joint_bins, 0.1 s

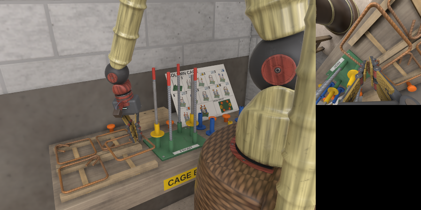R joints 1 15 45 93 -26 30 88, 528 -73 101, -1 -22 -98, 91 40 -10, 7. Torso joints 222. Base. Camera -25 481 518, 58 -74 -35, -80 -60 -5

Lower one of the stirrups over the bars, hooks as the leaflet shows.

129 119 124 139 135 129 104 0 128 128 128 128
